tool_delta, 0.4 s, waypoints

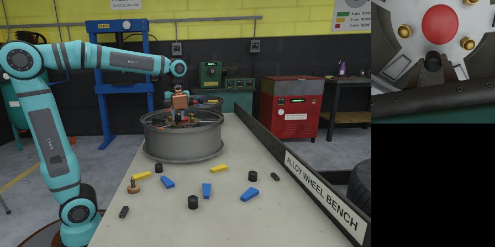R -45 259 993, 0 100 0, 99 0 10, 31. Base. Camera 435, -1 28 96, 100 3 0

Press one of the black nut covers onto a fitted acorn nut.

R500500512500500500470
